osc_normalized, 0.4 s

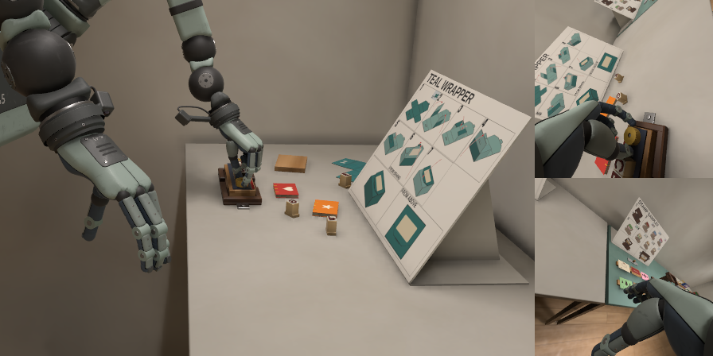R 483 -380 175, 0 0 -100, 94 -34 0, 81, tips 13 -10 103, 18 89 104, 3 90 105, -11 90 102. L 467 245 46, 0 0 -100, -95 30 0, 7, tips -2 -25 104, 27 -52 105, 5 -37 59, -8 -35 53. Base. Camera 738 -972 461, -17 93 -31, 98 19 4

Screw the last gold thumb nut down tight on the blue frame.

[0.000, 0.000, 0.000, 0.000, 0.000, 0.000, -1.00, 0.000, 0.000, 0.000, 0.000, 0.000, 0.000, 0.000, 0.000, 0.000, 0.000, 0.000, 0.000, 0.000, 0.000, 0.000, 0.000, 0.000, 0.000, 0.69, 0.081, -0.008, -0.002, -0.067, 0.007, -0.002, 0.000, 0.000, 0.000, 0.000, 0.000, 0.000, 0.000, 0.000, 0.000]
